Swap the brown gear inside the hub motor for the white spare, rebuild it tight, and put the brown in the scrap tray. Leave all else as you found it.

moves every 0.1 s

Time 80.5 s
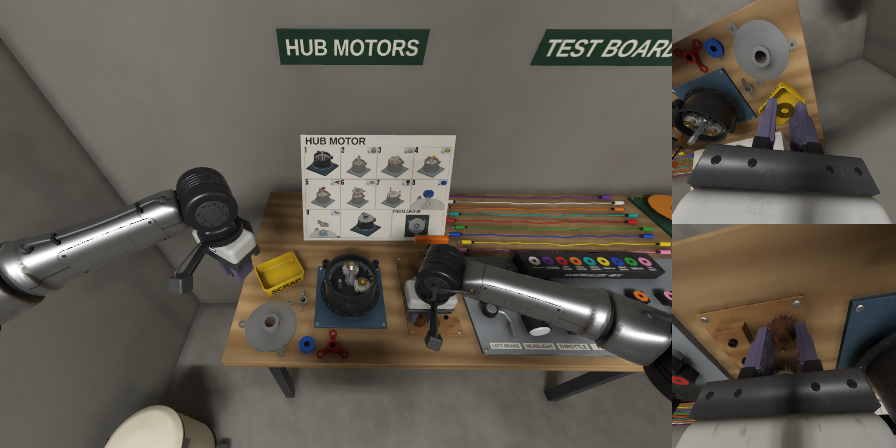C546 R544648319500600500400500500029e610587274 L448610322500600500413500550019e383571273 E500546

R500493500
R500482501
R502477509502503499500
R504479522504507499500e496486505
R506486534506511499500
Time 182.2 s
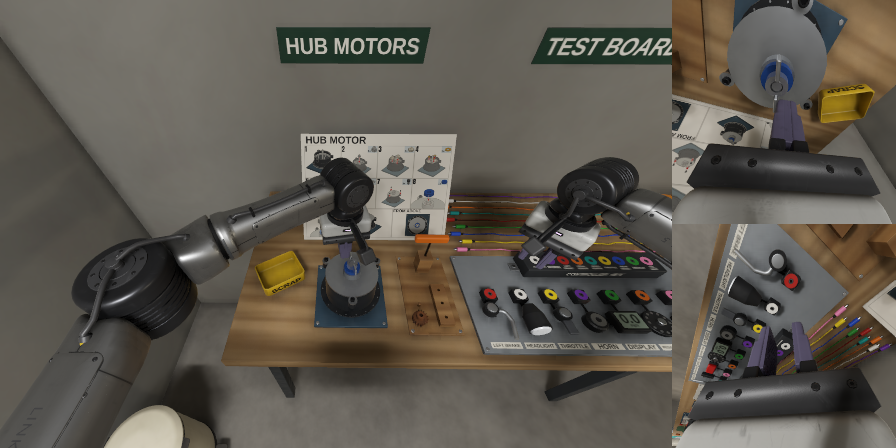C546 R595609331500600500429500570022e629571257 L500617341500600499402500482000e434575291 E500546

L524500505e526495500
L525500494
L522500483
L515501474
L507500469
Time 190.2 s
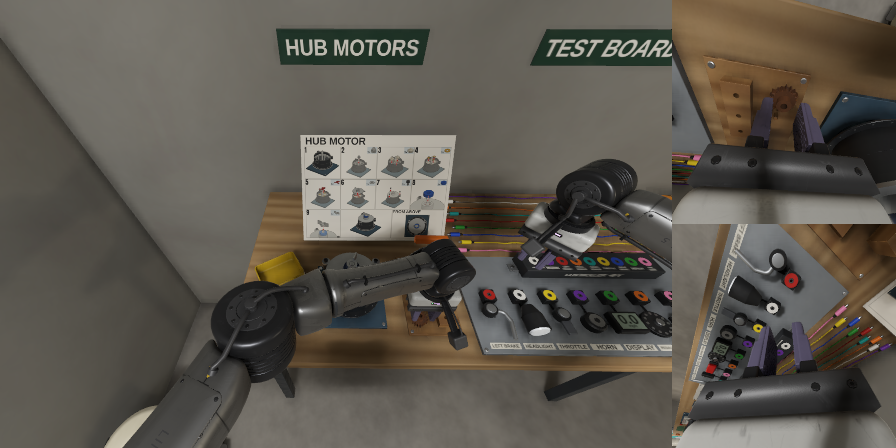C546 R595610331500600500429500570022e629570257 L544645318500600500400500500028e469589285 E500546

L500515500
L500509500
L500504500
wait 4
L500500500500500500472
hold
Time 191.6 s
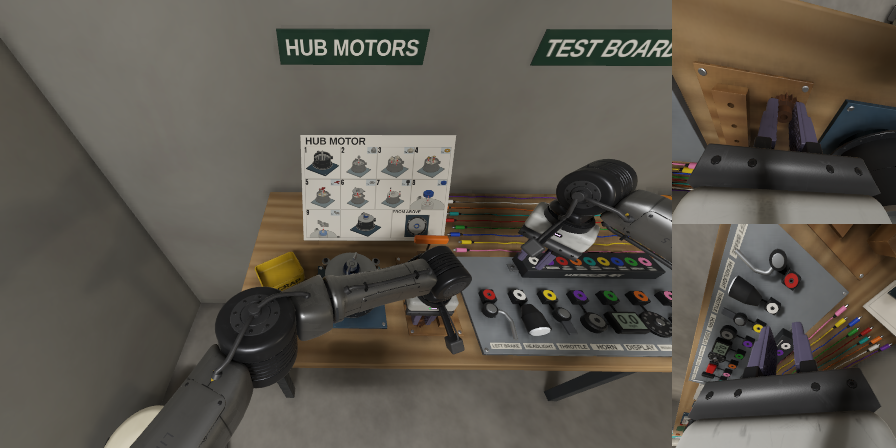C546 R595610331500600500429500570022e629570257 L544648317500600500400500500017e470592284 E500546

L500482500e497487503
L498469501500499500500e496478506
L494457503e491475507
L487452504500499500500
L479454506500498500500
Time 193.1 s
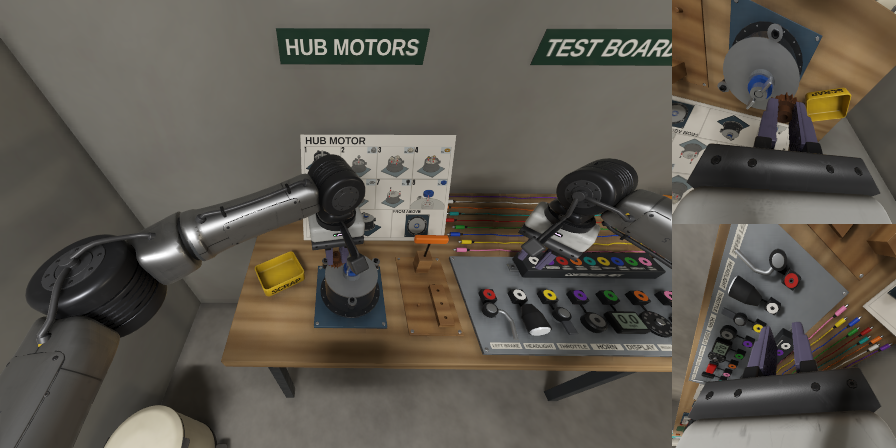C546 R595610331500600500429500570022e629570257 L492610333501600500402501482017e423573290 E500546

L450506515500495501500e465500493
L451510515500495500500e466504492
L453516515500495500500
L455522514500495500500
L461530512500496500500
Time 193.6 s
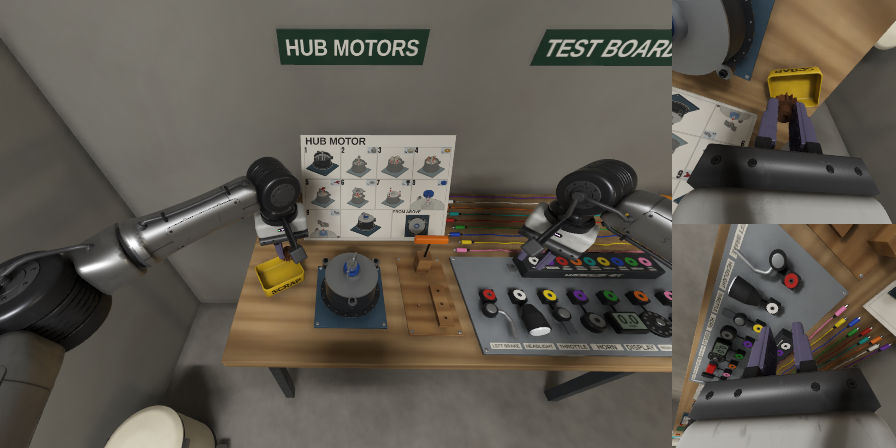C546 R595610331500600500429500570022e629570257 L466618340500600500404500472017e405576286 E500546

L469538510500496500500
L479539506
L489534503
L497525501
L500515501e501504500
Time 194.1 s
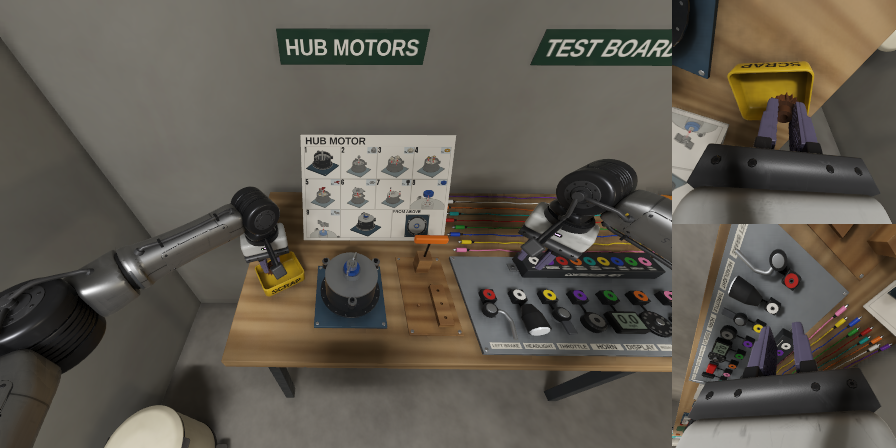C546 R595610331500600500429500570022e629570257 L455636343500600500405500469017e401586283 E500546

L500506500
L500501500
hold
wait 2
L500500500
L501501500
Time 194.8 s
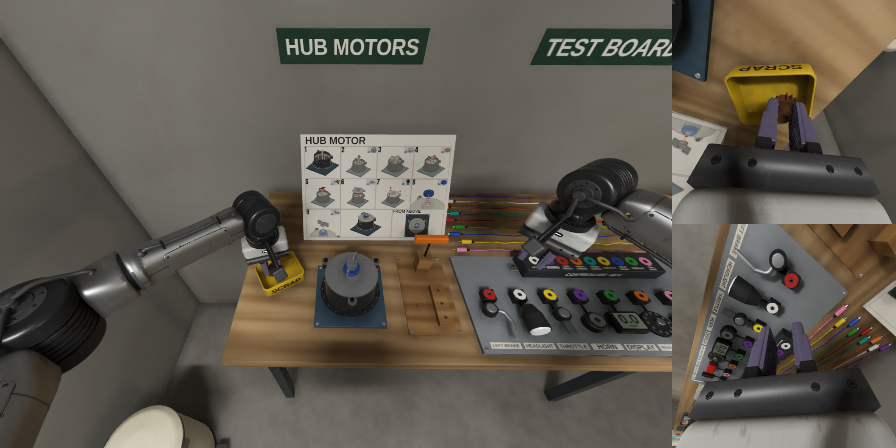C546 R595610331500600500429500570022e629570257 L455637343500600500405500469017e401585283 E500546

L502503500
L502508499500499500500
L501516499
L501520500
L500518500
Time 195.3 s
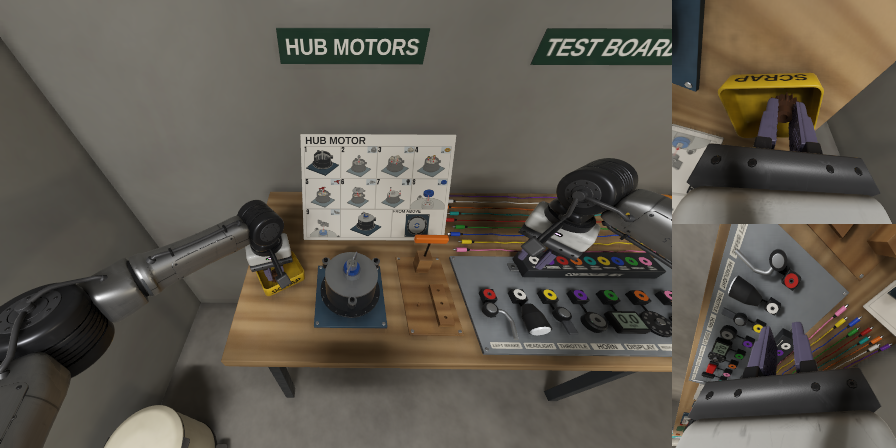C546 R595610331500600500429500570022e629570257 L456645343500600500405500468017e402588283 E500546

L500513500
L500509500
L500504500
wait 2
L500500500500500500510
L500500500500500500507
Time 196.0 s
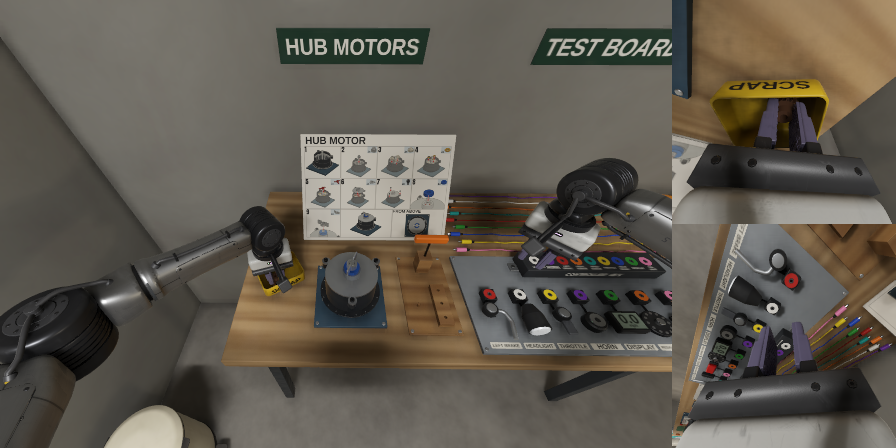C546 R595610331500600500429500570022e629570257 L456648343500600500405500468017e402591283 E500546

hold
hold
hold
hold
L500498500
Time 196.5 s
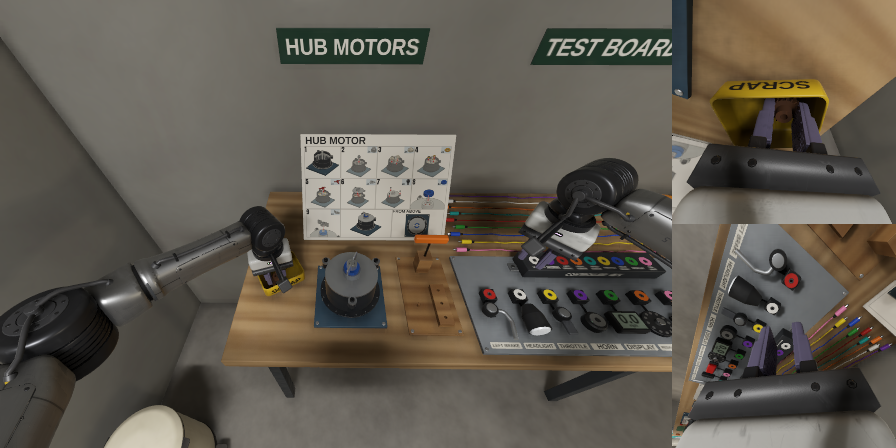C546 R595610331500600500429500570022e629570257 L456648343500600500405500468024e402591283 E500546

L500488500
L499475499500501500500
L496463492500507501500e487479497
L493456483500513501500e480475494
L490454478500516500500e476476491
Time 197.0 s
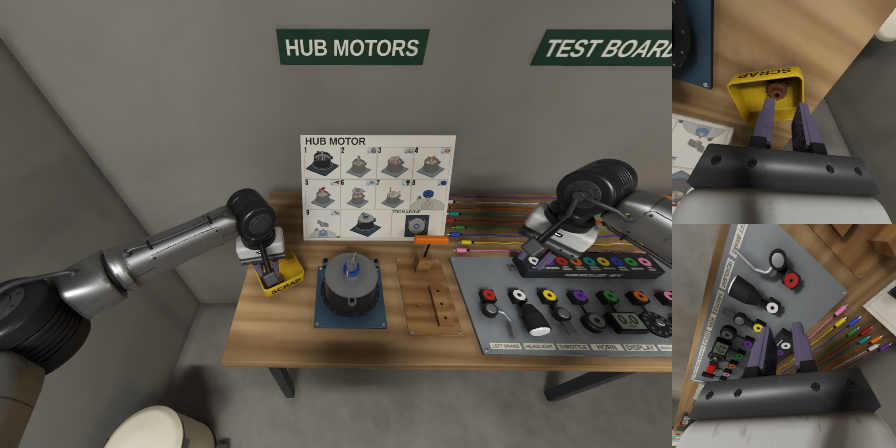C546 R595610331500600500429500570022e629570257 L454630338500600500402500481024e397583282 E500546

L490458476500517500500e477479490
L492467480500514500500
L495478487499510500500
L498489493499505500500
L499496498
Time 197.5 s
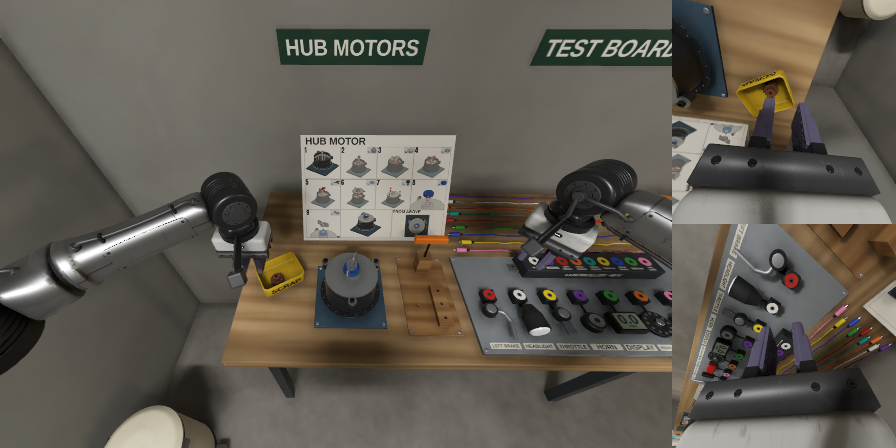C546 R595610331500600500429500570022e629570257 L451617330500600500400500500024e389576278 E500546

hold
hold
hold
hold
hold
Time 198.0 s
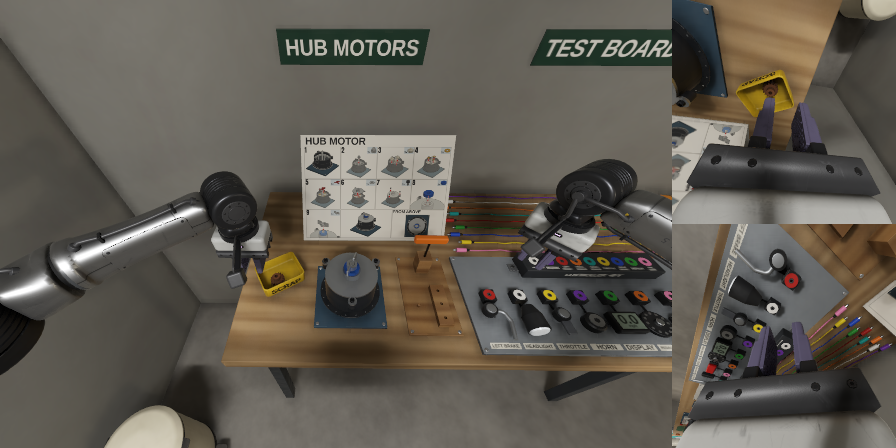C546 R595610331500600500429500570022e629570257 L451617331500600500400500500024e389576278 E500546

hold
hold
hold
hold
hold
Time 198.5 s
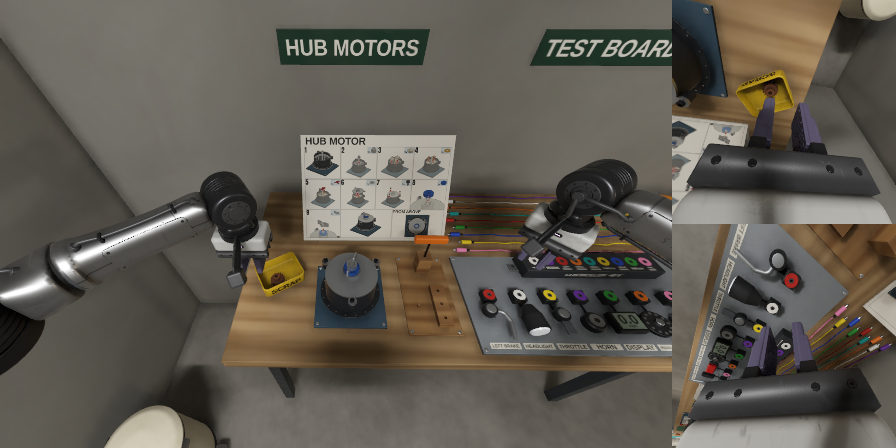C546 R595610331500600500429500570022e629570257 L451617331500600500400500500024e389576278 E500546

done
